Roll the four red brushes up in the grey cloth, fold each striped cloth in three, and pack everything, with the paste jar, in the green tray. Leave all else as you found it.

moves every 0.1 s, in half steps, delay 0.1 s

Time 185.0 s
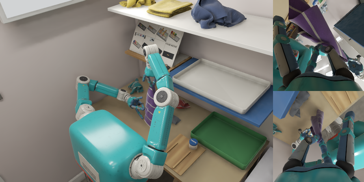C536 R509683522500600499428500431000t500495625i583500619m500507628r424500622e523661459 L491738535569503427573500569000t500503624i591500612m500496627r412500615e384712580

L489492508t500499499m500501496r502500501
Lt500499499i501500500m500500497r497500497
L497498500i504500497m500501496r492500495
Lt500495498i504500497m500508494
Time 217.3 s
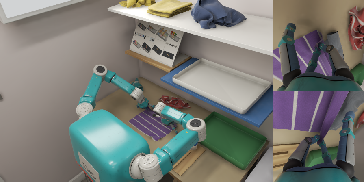C536 R538771528536590526587458526000t500496624i583500619m500508628r424500622e560711455 L499772573528590534530458586000t500508626i575500622m500500625r425500622e421692578

L499498499500498500500
hold
hold
R493500493497500503500 L493500496499500501500
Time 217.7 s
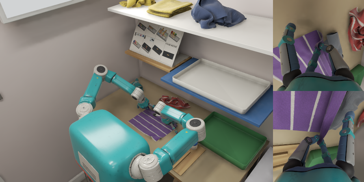C536 R539771528536590526587458524000t500496624i583500619m500508628r424500622e560711456 L499772573528590534529459586000t500508626i575500622m500500625r425500622e422692578

R487504490494502506500 L489504491496498504500
R485510487493504507500 L486510486494494508500
R482514484490506510500 L483514483491494511500
R481516483486508511500 L483514483490494515500
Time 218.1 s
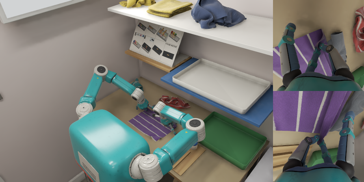C536 R536773525531593520590465524000t500496624i583500619m500508628r424500622e560713456 L496775571522593530528464589000t500508626i575500622m500500625r425500622e422693578

R482516487483508508500 L486514486490494518500
R487516490483506508500 L490512490493494518500e524498493
R490514490484504507500 L493510493495494515500
R493508493489504505500 L494506494496496513500
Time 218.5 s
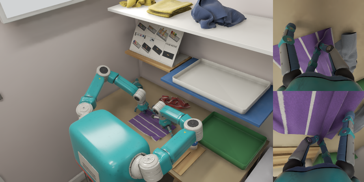C536 R533777523526596507593473524000t500496624i583500619m500508628r424500622e557715459 L493778568508596525528473592000t500508626i575500622m500500625r425500622e427694577

R493506496491502503500 L494504497497498508500
R496502499496502501500 L496502499499498504500
hold
R500498497500500500500
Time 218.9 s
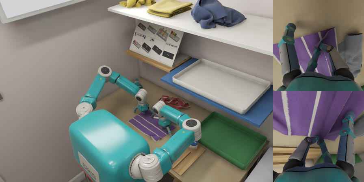C536 R532779522524597502594476524000t500496624i583500619m500508628r424500622e556716460 L493779568504597523528476593000t500508626i575500622m500500625r425500622e429694577

hold
R500496500
R500496500
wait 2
R500496497503496500500 L500496500503500503500
R500494497504492501500 L500494500503500506500
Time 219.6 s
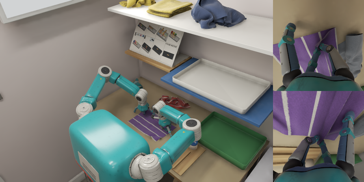C536 R532778522524597503594476524000t500496624i583500619m500508628r424500622e556716460 L493779568504597524528476593000t500508626i575500622m500500625r425500622e429694577

R500494497506486500500 L500492500503498509500
R500492497508482500500 L497490500503498511500
R499492496508482500500 L497490500503498511500
R500490494508482500500 L499490501504496510500
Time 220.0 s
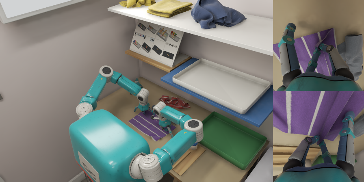C536 R532777522523597511591475533000t500496624i583500619m500508628r424500622e559715456 L492778568497597526529476593000t500508626i575500622m500500625r425500622e432693575

R499492496508484500500 L497492503503496509500
R501492496507486502500 L499492501503498509500
R500494497506488500500 L497494500501500507500
R500494497503492500500 L499494501501500504500
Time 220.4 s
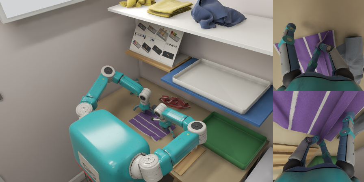C536 R532776522521596519587473542000t500496624i583500619m500508628r424500622e562715453 L492776568490596527528477593000t500508626i575500622m500500625r425500622e435693574

hold
hold
L497498500501500501500
hold
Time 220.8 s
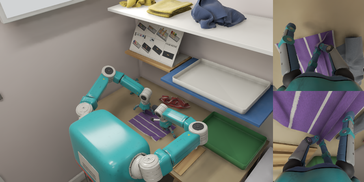C536 R532776522520596520586473544000t500496624i583500619m500508628r424500622e563715453 L492776569488595528529477593000t500508626i575500622m500500625r425500622e436693574

L497498500500502500500
L497498500496512504500
L497498500491522508500
L497496500491526508500
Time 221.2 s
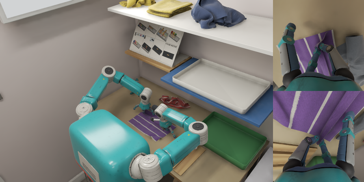C536 R532776522520596520586473544000t500496624i583500619m500508628r424500622e563715453 L492776568487596525537481591000t500508626i575500622m500500625r425500622e435693574

L497496503493526507500
L496498501494524506500
L497498500496522504500
L497498500497522503500
